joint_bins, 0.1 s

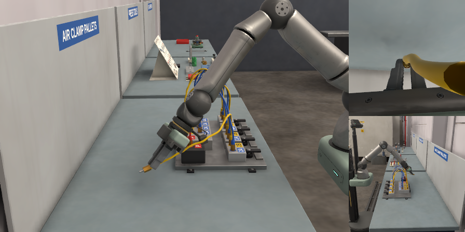R joints 8 42 24 102 76 -4 83, 689 144 77, 60 25 -76, -40 92 -1, 11. Torso joints 485. Base. Camera 587 1189 552, 3 -95 -30, -100 -3 -2

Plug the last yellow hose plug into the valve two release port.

112 118 99 132 111 154 144 0 128 128 128 128
